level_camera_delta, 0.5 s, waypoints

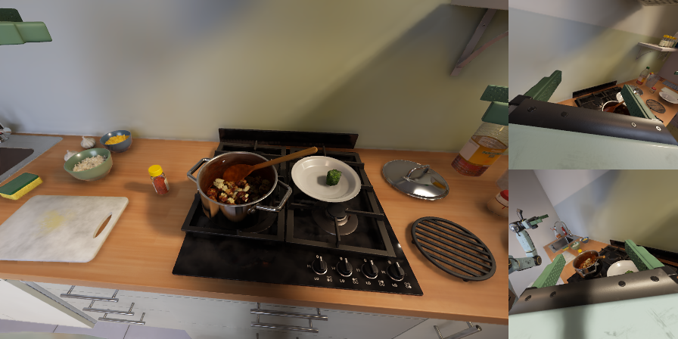R 300 107 251, -75 7 66, 66 11 74, 110. L -317 38 348, 63 7 78, 77 7 -63, 110. Camera 1325, 0 65 76, 100 0 0

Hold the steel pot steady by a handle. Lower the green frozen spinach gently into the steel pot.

R494516512492508497500 L510518504491498504500
